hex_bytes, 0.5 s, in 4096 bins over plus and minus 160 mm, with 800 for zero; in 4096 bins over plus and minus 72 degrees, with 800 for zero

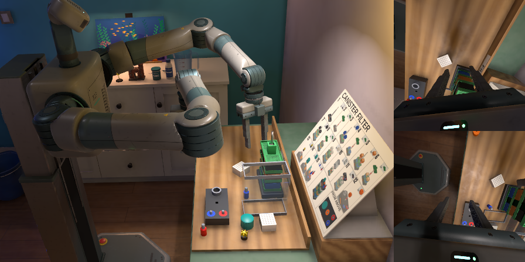R -54 730 1080, 0 100 0, 100 0 -2, 63. L 184 780 1180, 6 99 -13, 90 0 44, 64. Base. Camera 1720, -3 52 85, 100 5 0

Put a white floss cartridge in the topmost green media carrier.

7FE7FE7FF80080080081587A56BA2F7EE8B26EF7AF800800800
